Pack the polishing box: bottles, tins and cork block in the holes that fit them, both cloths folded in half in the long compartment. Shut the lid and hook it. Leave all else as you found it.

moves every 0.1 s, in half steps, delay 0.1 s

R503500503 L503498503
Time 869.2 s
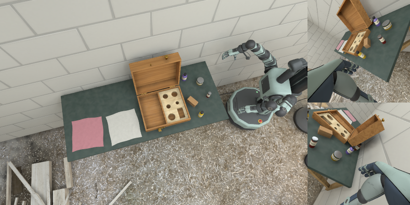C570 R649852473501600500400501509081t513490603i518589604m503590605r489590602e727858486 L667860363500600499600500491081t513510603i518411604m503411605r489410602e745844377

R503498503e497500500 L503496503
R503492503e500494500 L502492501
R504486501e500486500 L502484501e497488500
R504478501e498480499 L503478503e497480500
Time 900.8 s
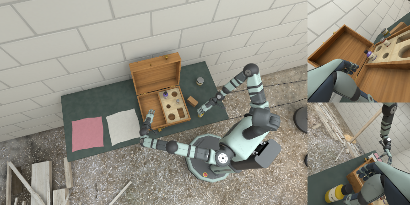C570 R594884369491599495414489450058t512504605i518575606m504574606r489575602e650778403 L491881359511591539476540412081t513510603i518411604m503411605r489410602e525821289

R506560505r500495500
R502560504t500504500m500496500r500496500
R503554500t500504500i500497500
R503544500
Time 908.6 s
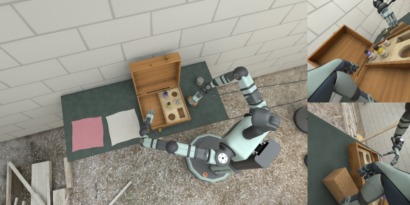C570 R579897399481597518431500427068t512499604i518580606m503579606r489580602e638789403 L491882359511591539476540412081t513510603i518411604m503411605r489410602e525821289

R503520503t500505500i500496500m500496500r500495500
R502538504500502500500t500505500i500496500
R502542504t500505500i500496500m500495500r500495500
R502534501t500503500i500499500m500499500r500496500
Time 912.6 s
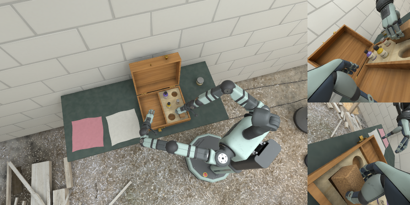C570 R550896373512597522405517475041t512512604i518566605m504566605r490566603e614791380 L491881359511591539476540412081t513510603i518411604m503411605r489410602e525821289

R504502501503498513500
R511504499503500518500
R513506497504500521500
R511508499504500521500
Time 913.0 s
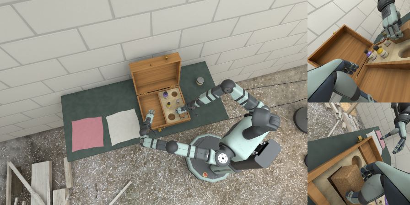C570 R551897373504597523404510474041t512512604i518565605m504566605r490566603e615791382 L491881359511591539476540412081t513510603i518411604m503411605r489410602e525821289

R510510498503500513500
R507512498
R504514498
R504514498
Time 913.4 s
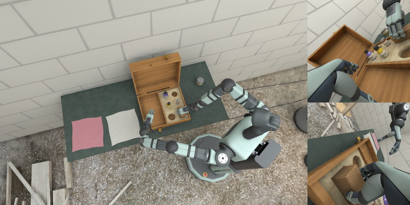C570 R552899373495597525403502474041t513512604i518565605m504566605r490566603e616793384 L491881359511591539476540412081t513510603i518411604m503411605r489410602e525821289

R506514499
R504510501
R503504500
hold
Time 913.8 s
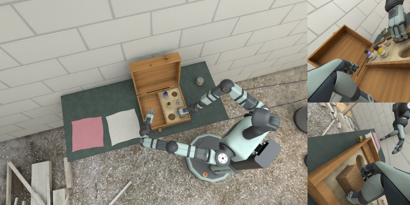C570 R552902373495597525403502474041t513512604i518565605m504566605r490566603e615795384 L490882359511591539476540412081t513510603i518411604m503411605r489410602e525821289

R503500500
hold
hold
hold
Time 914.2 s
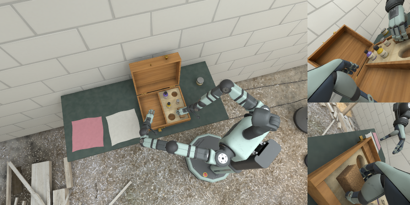C570 R552903372495597525403502474041t513512604i518565605m504565605r490565602e614795384 L490881359511591539476540412081t513510603i518411604m503411605r489410602e525821289

Rt500510499i500495500m500497500r500498500
R503496500t500499500i500499500m500499500r500499500
Ri500501500m500501500r500501500
R503494500
Rt500501500i500501500m500501500r500502500
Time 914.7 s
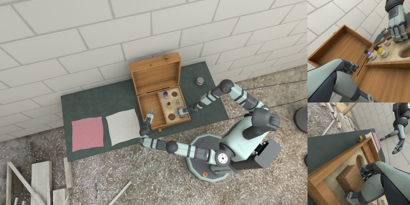C570 R552902372495597525403502474044t513510605i518566605m504566605r490566603e615795384 L490882359511591539476540412081t513510603i518411604m503411605r489410602e525821289

R503490500t500499500i500501500m500501500r500502500
R504468501t500495500i500505500m500505500r500505500
R509442508499502502500t500498500i500502500m500502500r500503500
R524430527497506500500t500497500i500504500m500504500r500505500
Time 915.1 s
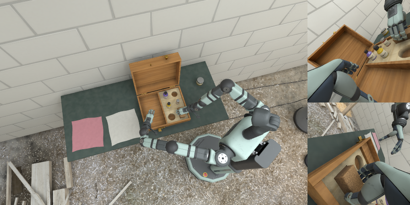C570 R552899373495597525403502474048t513508605i518569605m504569605r490569603e616793384 L490882359511591539476540412081t513510603i518411604m503411605r489410602e525821289

R541434551494510501500t500495500i500506500m500506500r500507500
R553456571492514501500t500492500i500510500m500510500r500509500
R561482583492516501500t500490500i500510500m500511500r500510500
R565498589492518501500t500490500i500510500m500511500r500510499
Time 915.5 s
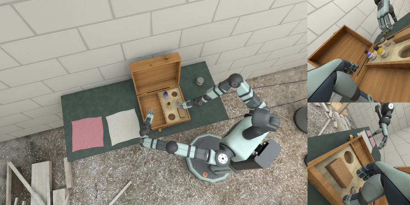C570 R559887382496597522402500481061t513502605i518576605m503576605r490577603e627782389 L491881359511591539476541412081t513510603i518411604m503411605r489410602e525821289

R562500589492518501500e566508559
R562502589492518501500
R562504589490518500500t500499500
R559506592490518500500
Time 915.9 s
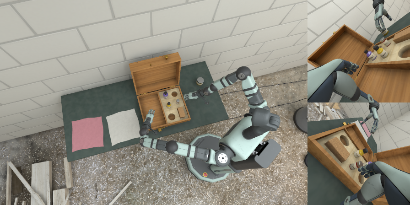C570 R572887401498599516400499494081t513493604i518586605m503586606r490587602e641782401 L491882359511591539476540412081t513510603i518411604m503411605r489410602e525821289

R558510594492518501500
R556514592492518501500
R554514593492518501500
R552516594492518501500
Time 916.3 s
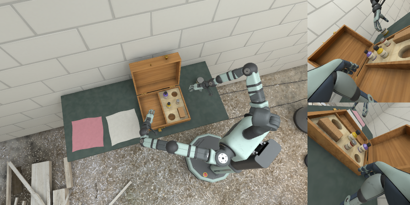C570 R584889420500600510400499507081t513492604i518586605m503587605r490587602e653786409 L491881359511591539476540412081t513510603i518411604m503411605r489410602e525821289

R551518593492516501500
R546518586493516499500
R541514577494514501500
R533512561494512501500
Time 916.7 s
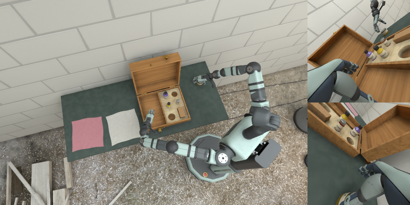C570 R594893440500600503402499520081t513492604i518586605m503587605r490587602e661792414 L491881359511591539476540412081t513510603i518411604m503411605r489410602e525821289

R524508543496508502500
R514504521
R505500507500502500500
hold
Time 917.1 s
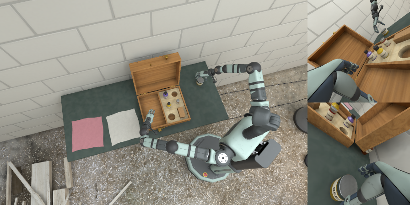C570 R600895450499600500403499525081t513492604i518586605m503587605r490587602e665796416 L491881359511591539476540412081t513510603i518411604m503411605r489410602e525821289

hold
R503498497
hold
R503508500t500503500i500498500m500497500r500495500
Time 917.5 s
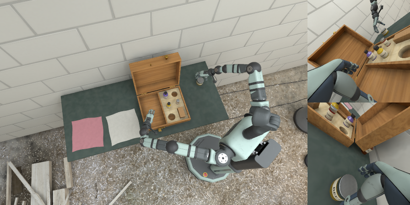C570 R600895450500600500403500526081t513492604i518586605m503587605r490587602e664796416 L491881359511591539476540412081t513510603i518411604m503411605r489410602e525821289

R503528500t500505500i500496500m500496500r500494500
R503540500t500505500i500496500m500496500
R501540498t500501500i500499500m500500499
R501528498t500506501i500497501m500498500
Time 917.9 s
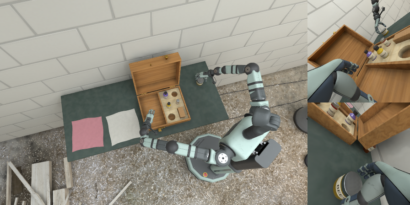C570 R600901450500600500403500526072t513498604i518582605m503583605r490581602e663799417 L491881359511591539476540412081t513510603i518411604m503411605r489410602e525821289

Rt500501500i500499500m500499500
Rt500502500
Rt500508500i500496500m500497500
Rt500501500i500499500r500496500
